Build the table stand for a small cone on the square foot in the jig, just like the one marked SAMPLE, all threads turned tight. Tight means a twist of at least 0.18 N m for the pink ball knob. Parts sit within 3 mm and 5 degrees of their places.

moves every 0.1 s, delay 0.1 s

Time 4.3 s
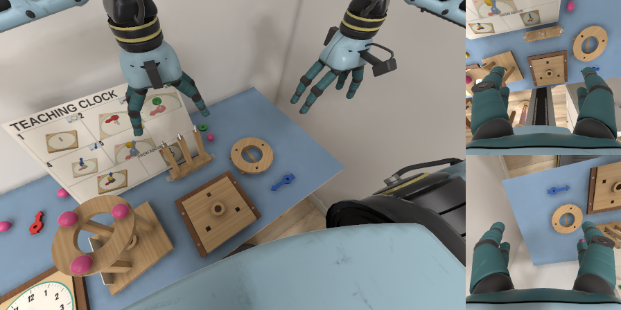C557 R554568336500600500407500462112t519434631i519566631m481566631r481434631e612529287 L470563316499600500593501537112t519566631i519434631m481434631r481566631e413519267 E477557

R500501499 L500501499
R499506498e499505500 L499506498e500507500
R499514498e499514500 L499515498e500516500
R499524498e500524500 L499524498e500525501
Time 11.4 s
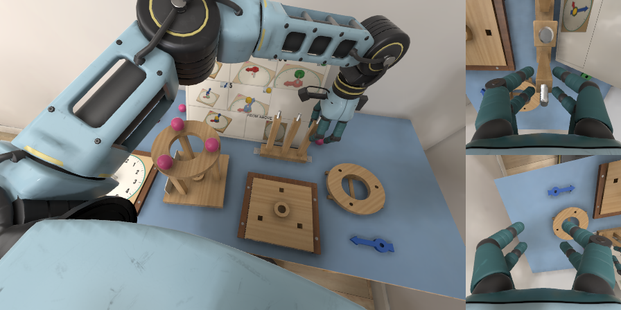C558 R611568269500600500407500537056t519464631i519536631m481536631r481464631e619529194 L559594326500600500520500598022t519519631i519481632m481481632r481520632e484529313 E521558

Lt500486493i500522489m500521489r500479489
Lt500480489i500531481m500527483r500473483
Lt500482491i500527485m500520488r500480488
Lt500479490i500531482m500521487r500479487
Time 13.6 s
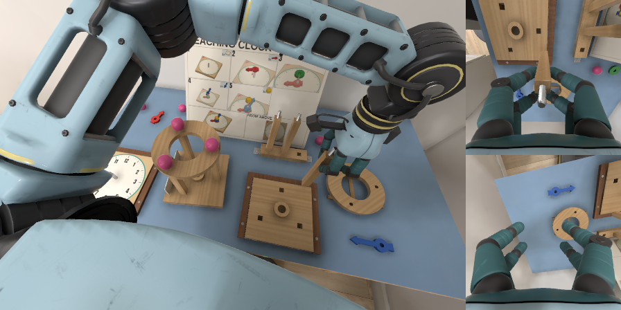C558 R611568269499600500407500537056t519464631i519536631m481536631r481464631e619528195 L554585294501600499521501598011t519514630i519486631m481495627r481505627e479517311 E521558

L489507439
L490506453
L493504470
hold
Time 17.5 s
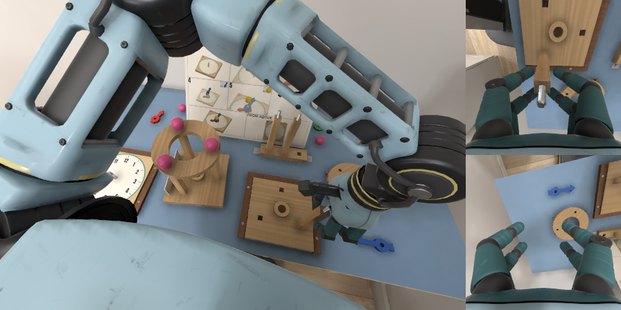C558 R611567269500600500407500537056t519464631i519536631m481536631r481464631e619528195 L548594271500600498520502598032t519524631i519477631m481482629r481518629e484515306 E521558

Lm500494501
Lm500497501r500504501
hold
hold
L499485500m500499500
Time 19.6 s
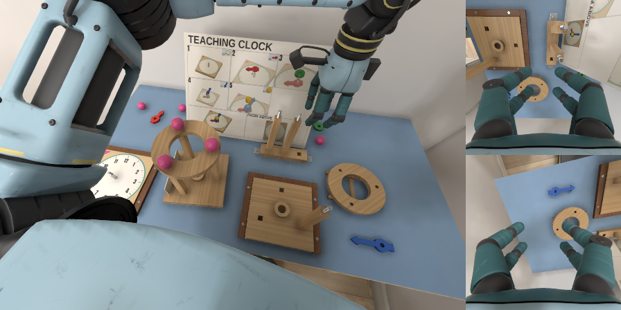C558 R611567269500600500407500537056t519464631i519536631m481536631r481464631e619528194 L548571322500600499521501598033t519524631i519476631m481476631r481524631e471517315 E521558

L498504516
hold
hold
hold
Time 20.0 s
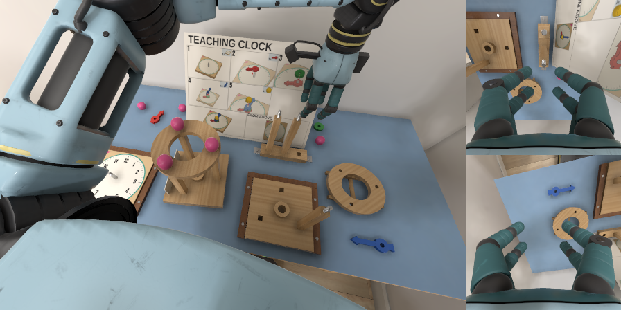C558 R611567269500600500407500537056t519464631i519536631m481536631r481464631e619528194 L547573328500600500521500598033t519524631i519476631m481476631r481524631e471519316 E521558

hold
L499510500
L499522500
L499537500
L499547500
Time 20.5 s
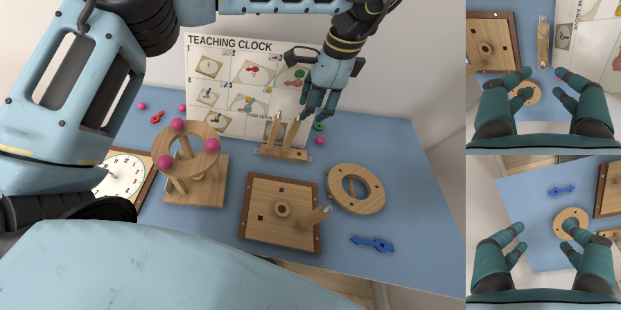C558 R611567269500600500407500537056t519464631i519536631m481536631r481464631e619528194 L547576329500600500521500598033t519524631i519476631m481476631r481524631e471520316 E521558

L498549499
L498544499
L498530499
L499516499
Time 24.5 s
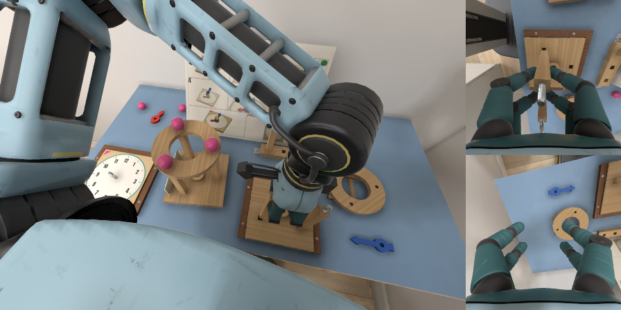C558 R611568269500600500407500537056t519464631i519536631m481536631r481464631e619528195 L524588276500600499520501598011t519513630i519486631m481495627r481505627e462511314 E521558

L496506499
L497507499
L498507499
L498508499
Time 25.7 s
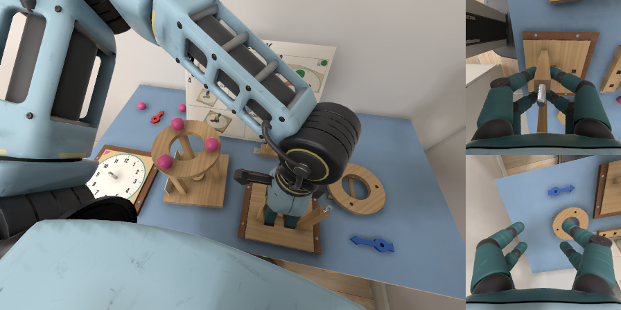C558 R611568269500600500407500537056t519464631i519536631m481536631r481464631e619528195 L523594276499600498520502598011t519513630i519486631m481495627r481505627e463513316 E521558

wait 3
L499500499
hold
Lt500487495i500522489m500515492r500485492
Lt500499499i500502499m500501499r500499499
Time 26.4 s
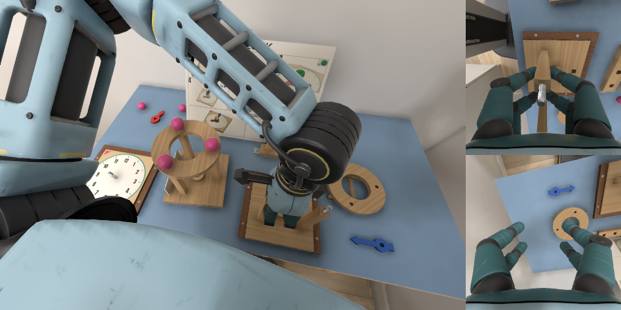C558 R611568269500600500407500537056t519464631i519536631m481536631r481464631e619528195 L523594276499600498520502598012t519514630i519486631m481495627r481505627e463513316 E521558

Lt500502500i500498500m500498500r500502500
Lt500504500i500496500m500496500r500504500
Lt500508500i500492500m500490501r500510501
Lt500510501i500491500m500488503r500513503
Lt500506501i500494500m500488503r500512503
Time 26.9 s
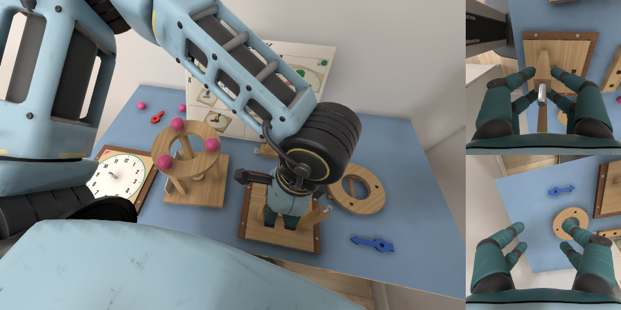C558 R611568269500600500407500537056t519464631i519536631m481536631r481464631e619528195 L523594276499600498520502598024t519520630i519480631m481488628r481512628e463513316 E521558

Lm500491503r500509503
Lr500506501
Lm500496501r500504501
hold
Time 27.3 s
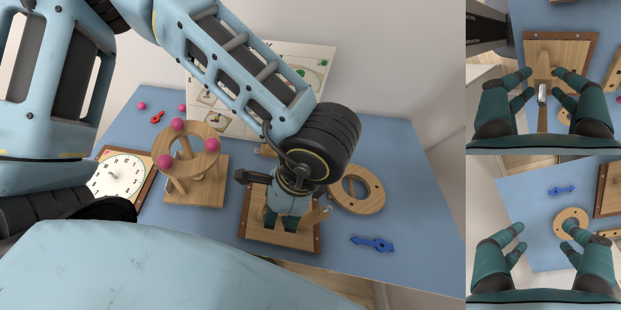C558 R611568269500600500407500537056t519464631i519536631m481536631r481464631e619528195 L523594276499600498520502598032t519524631i519476631m481478631r481522631e463513316 E521558

hold
L498485500
L498470500
L499452500
L499443501
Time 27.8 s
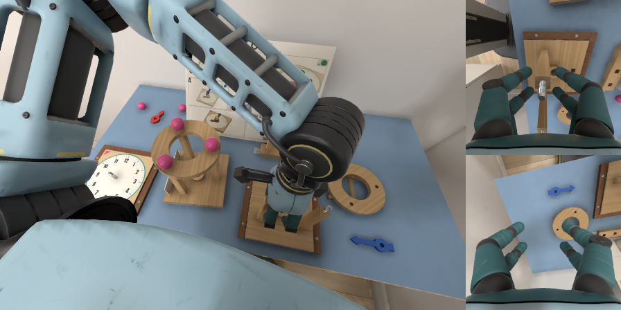C558 R611568269500600500407500537056t519464631i519536631m481536631r481464631e619528195 L523589276500600498520502598032t519524631i519476631m481476631r481524631e460511315 E521558

L500444507500501500500
L502452518
L506466537
L509478554501500500500
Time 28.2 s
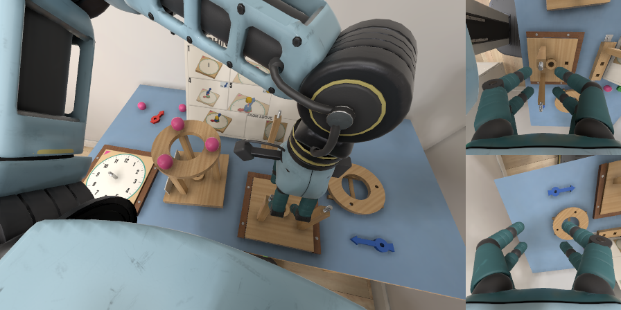C558 R611568269500600500407500537056t519464631i519536631m481536631r481464631e619528195 L524575278500600498521502598032t519524631i519476631m481476631r481524631e456508314 E521558

L512489567
L513497573502499500500
L513503576
L513507576503500499500
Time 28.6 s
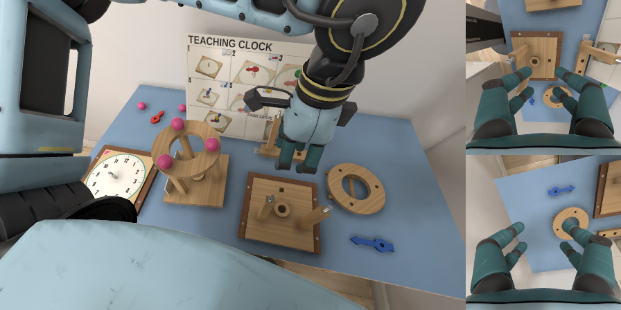C558 R611568269500600500407500537056t519464631i519536631m481536631r481464631e619528195 L528569299500600498521502598032t519524631i519476631m481476631r481524631e454512317 E521558

L513508575
L513508572
L511507561
L509507547
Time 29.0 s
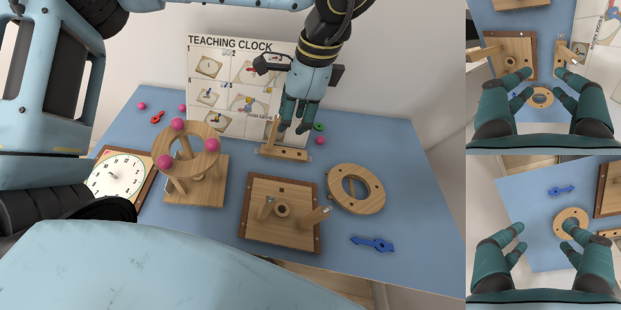C558 R611567269500600500407500537056t519464631i519536631m481536631r481464631e619528194 L533571321500600499521501598032t519524631i519476631m481476631r481524631e457518320 E521558

L505505529
hold
hold
L499500502
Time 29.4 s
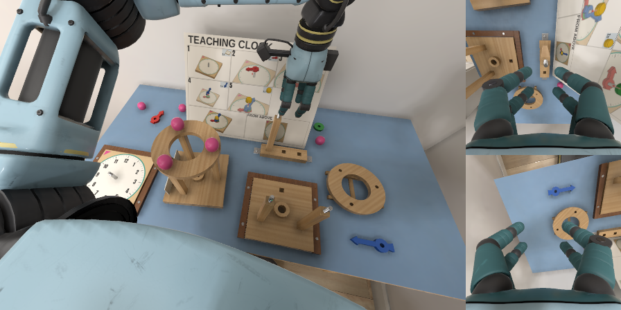C558 R611568269500600500407500537056t519464631i519536631m481536631r481464631e619529194 L535573330500600499521501598032t519524631i519476631m481476631r481524631e459520320 E521558

hold
hold
L499510500500499500500
L498522499500499501500e502505502
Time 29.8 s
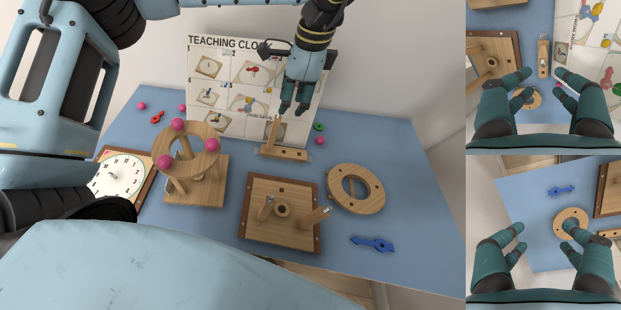C558 R611568269500600500407500537056t519464631i519536631m481536631r481464631e619529194 L535573331501600500521500598032t519524631i519476631m481476631r481524631e459520320 E521558

L498538499
L499547499
L499549500
L499543500
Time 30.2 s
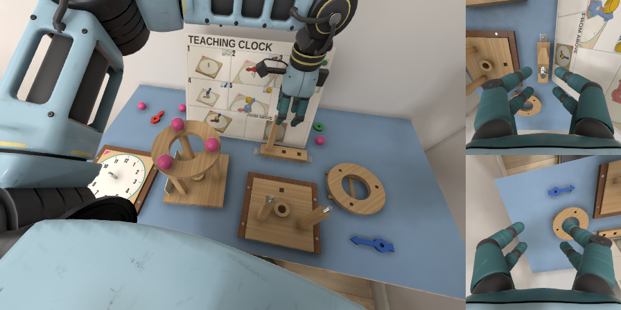C558 R611568269500600500407500537056t519464631i519536631m481536631r481464631e619529194 L535584331499600500520500598032t519524631i519476631m481476631r481524631e459522321 E521558

L498530499
hold
hold
Lt500495500i500505500m500506500r500494500
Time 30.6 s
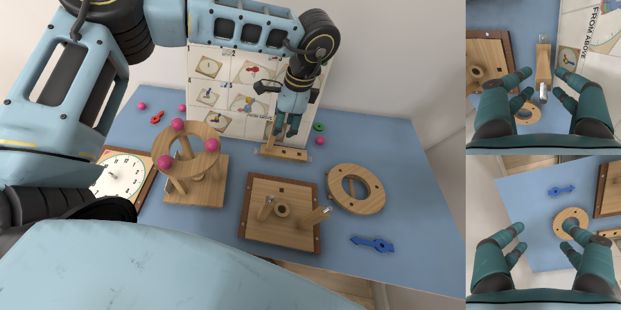C558 R611568269500600500407500537056t519464631i519536631m481536631r481464631e619529194 L535593331500600500520500598032t519524631i519476631m481476631r481524631e460527323 E521558

L499500500t500489500i500511500m500512500r500488500
Lt500489500i500511500r500488500
Lt500497500i500503500m500502500r500498500
Lt500494498i500510496m500510496r500490496
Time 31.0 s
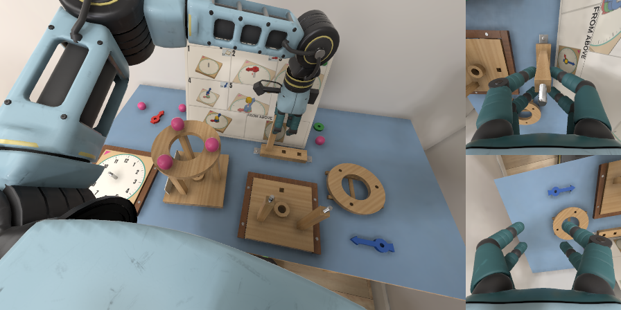C558 R611568269500600500407500537056t519464631i519536631m481536631r481464631e619529194 L535594331500600500520500598015t519515631i519483631m481486631r481514631e460527323 E521558

Lt500485493i500524488m500522488r500478488
Lt500476487i500535478m500534478r500466478
Li500534478m500527481
Lt500476487i500535478m500526482r500474482
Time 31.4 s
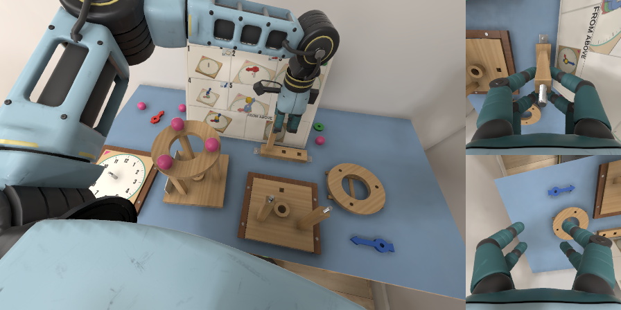C558 R611568269500600500407500537056t519464631i519536631m481536631r481464631e619529194 L535594331500600500520500598011t519513630i519486630m481495627r481505627e460527323 E521558

Lt500477488m500526483
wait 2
L499489499
L499478497
L501471486
L503470471
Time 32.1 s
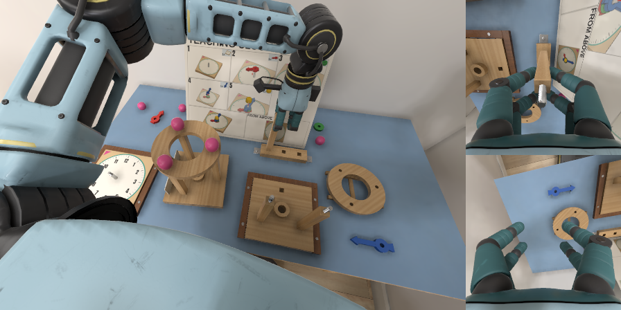C558 R611568269500600500407500537056t519464631i519536631m481536631r481464631e619529194 L535590331500600500520500598011t519513630i519486630m481495627r481505627e460526322 E521558

L507479452499500500500
L511489438
L513501429498501500500
L514508428498501500500
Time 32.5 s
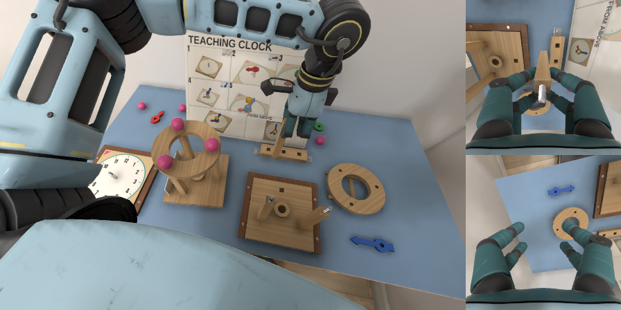C558 R611568269500600500407500537056t519464631i519536631m481536631r481464631e619529194 L538584317500600500520500598011t519513630i519486630m481495627r481505627e461521321 E521558

L512510437e524494490
L509510450498500500500
L505506467
hold
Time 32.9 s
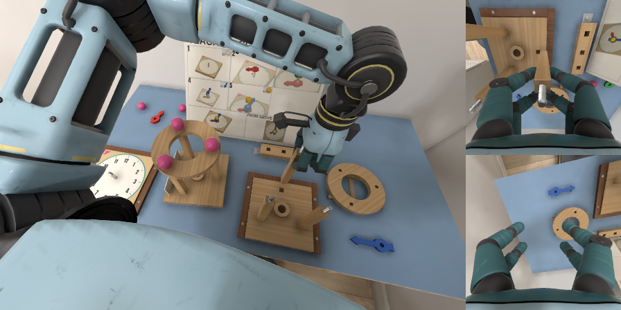C558 R611568269500600500407500537056t519464631i519536631m481536631r481464631e619528195 L541587297500600499520502598011t519513630i519486630m481495627r481505627e468519317 E521558

hold
hold
L499500499
hold
hold
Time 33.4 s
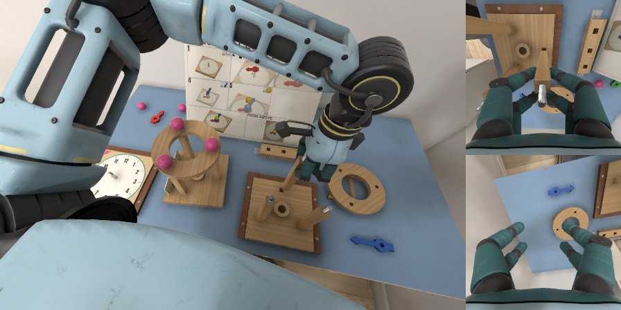C558 R611568269500600500407500537056t519464631i519536631m481536631r481464631e619528195 L542588295500600498520502598011t519513630i519486630m481495627r481505627e469519317 E521558

hold
L498500500
L497502500
L496504500501500500500
L496505500
L496505499
L496505499501500500500
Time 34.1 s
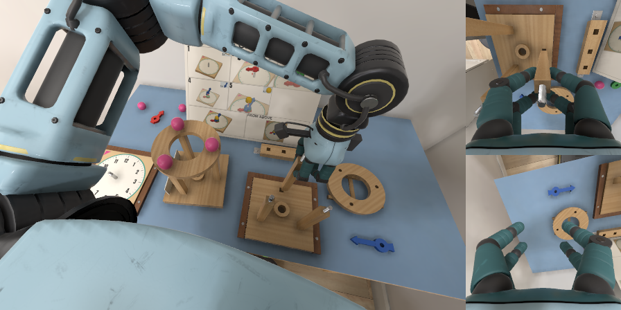C558 R611568269500600500407500537056t519464631i519536631m481536631r481464631e619528194 L541589296500600498520502598011t519513630i519486630m481495627r481505627e469519317 E521558

L497506499
L498506500
L498506500
L499506500
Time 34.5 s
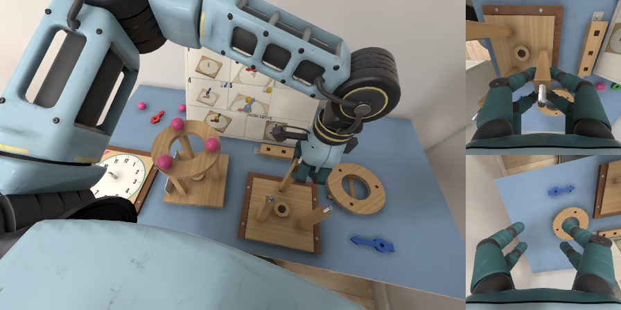C558 R611568269500600500407500537056t519464631i519536631m481536631r481464631e619528195 L541591296500600499520501598011t519513630i519486630m481495627r481505627e469520317 E521558

L499506499
L499507499
L499507499
L499507499
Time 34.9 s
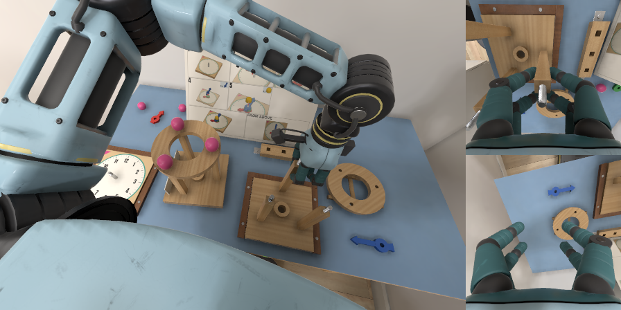C558 R611568269500600500407500537056t519464631i519536631m481536631r481464631e619528195 L541593296500600499520501598011t519513630i519486630m481495627r481505627e469521318 E521558

L498505499
L498503500
L499499500
L499499500
hold
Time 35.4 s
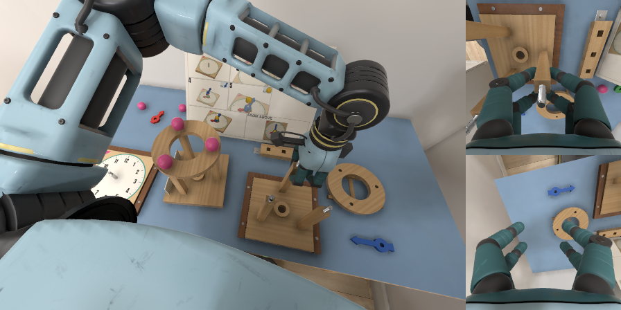C558 R611568269500600500407500537056t519464631i519536631m481536631r481464631e619528195 L541594296500600499520501598011t519513630i519486630m481495627r481505627e469521318 E521558

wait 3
Lt500484492i500526486m500519488r500481488
Lt500495498i500508497m500506497r500494497
Lt500501500i500499500m500499500r500501500
Lt500503500i500497500m500497500r500503500
Lt500505500i500495500m500493500r500506500
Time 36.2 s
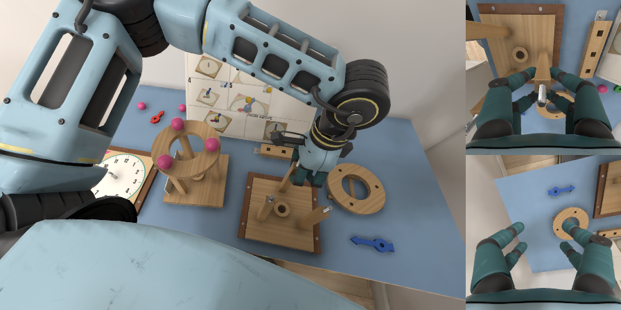C558 R611568269500600500407500537056t519464631i519536631m481536631r481464631e619528195 L541594296500600499520501598016t519515630i519483630m481493628r481507628e469521318 E521558

Lt500510500i500491500m500487502r500512502
Lt500508501i500492501m500486503r500513503
Lt500505501i500496501m500489503r500511503
Lt500501501m500493502r500507502
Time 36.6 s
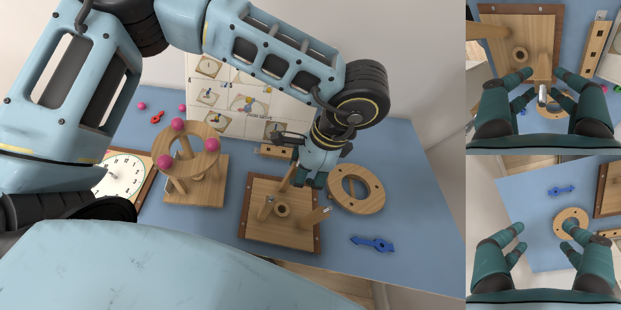C558 R611568269500600500407500537056t519464631i519536631m481536631r481464631e619528195 L540594296500600499520501598031t519524630i519476631m481482630r481518630e469521318 E521558

Lm500496501r500504501
Lr500503500
Lr500502500
Lm500499500
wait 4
R500500498500501500500
R501502497501502501500e500503497
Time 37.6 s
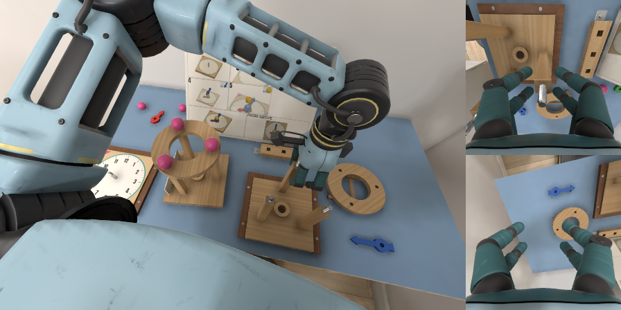C558 R611568269500600500407500537056t519464631i519536631m481536631r481464631e619528195 L540594296500600499520501598032t519524631i519476631m481476631r481524631e469521318 E521558

R503504496501504502500e500505494
R504506495502505503500e499506493
R504508495502506503500e500510492
R504509495502507504500e500512492
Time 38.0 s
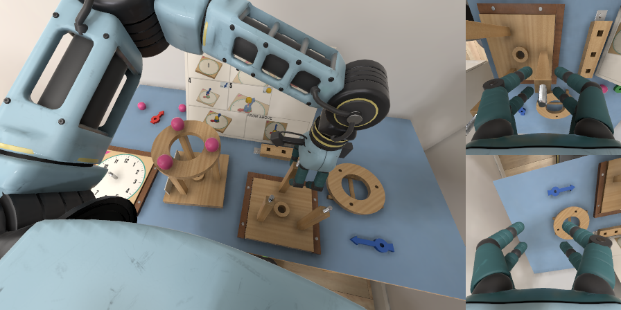C558 R612569268498600501409498540056t519464631i519536631m481536631r481464631e619530193 L541594296500600499520501598032t519524631i519476631m481476631r481524631e469521318 E521558

R503511496502507505500e501515492
R501514497503507506500e501517493
R499516499503507506500e502520494
R496517502503506507500e503522497
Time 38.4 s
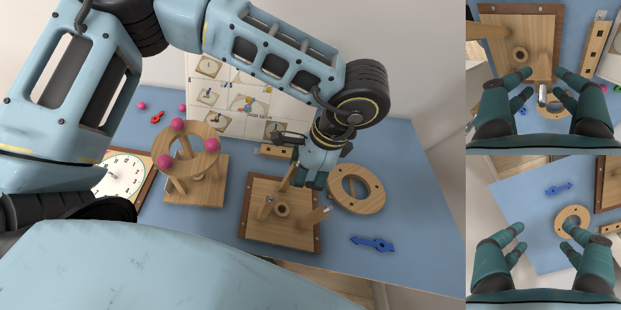C558 R613572267493600504412492547056t519464631i519536631m481536631r481464631e619534190 L540594296500600499520501598032t519524631i519476631m481476631r481524631e469521318 E521558

R493518505502505507500e505523503
R490518508502504507500e506523505
R486518511502502506500e507521509
R484517514501501505500e507519512
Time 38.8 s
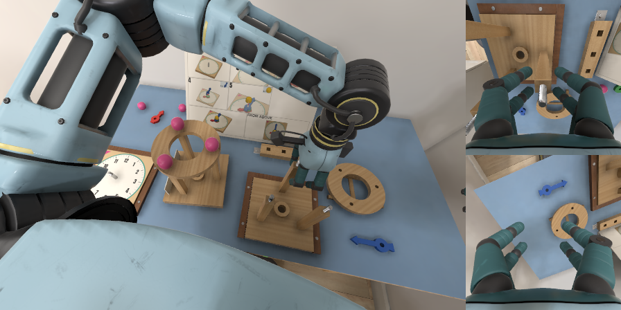C558 R612578269485599508416484552056t519464631i519536631m481536631r481464631e620540190 L540594296500600499520501598032t519524631i519476631m481476631r481524631e469521318 E521558

R481516515501499504500e506515516
R480515516500498503500e506512518
R480513516e506511521
R482511516499497500500e506503521 Le501500499
